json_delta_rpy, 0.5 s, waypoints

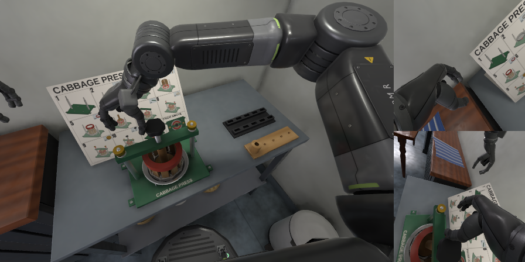R 389 123 248, 0 0 -100, 25 97 0, 66, tips 29 9 124, 23 90 126, 6 91 126, -10 40 66, -21 39 60. L 487 451 257, 0 -1 -100, -100 -7 0, 45, tips 16 -17 125, 24 -77 126, 7 -77 126, -10 -40 66, -22 -39 59. Base. Head -9 49. Camera 87 -7 574, 62 -11 -78, -16 -99 1

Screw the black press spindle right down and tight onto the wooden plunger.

{"right": {"position": {"x": 16.2, "y": -57.6, "z": -3.2}, "rotation": {"roll": 0.1, "pitch": -0.2, "yaw": 0.5}, "grip": 0.78, "thumb": {"thumb_x": -20.5, "thumb_y": -10.0, "thumb_z": -0.2}, "index": {"index_x": 0.0, "index_y": -0.2, "index_z": 0.0}, "middle": {"middle_x": -0.1, "middle_y": 0.8, "middle_z": 0.0}, "ring": {"ring_x": 0.0, "ring_y": -0.1, "ring_z": -0.2}, "little": {"little_x": 0.3, "little_y": 0.1, "little_z": -0.5}}, "left": {"position": {"x": 2.3, "y": -3.0, "z": 0.2}, "rotation": {"roll": 0.1, "pitch": 0.2, "yaw": 0.0}, "thumb": {"thumb_x": 0.0, "thumb_y": -0.1, "thumb_z": 0.0}, "index": {"index_x": 0.0, "index_y": 0.5, "index_z": 0.0}, "middle": {"middle_x": 0.0, "middle_y": 0.3, "middle_z": 0.0}, "ring": {"ring_x": 0.0, "ring_y": 0.0, "ring_z": -0.1}, "little": {"little_x": 0.2, "little_y": 0.1, "little_z": 0.0}}, "base": {"forward": 0.5, "left": -0.1, "turn_left": -0.1}}
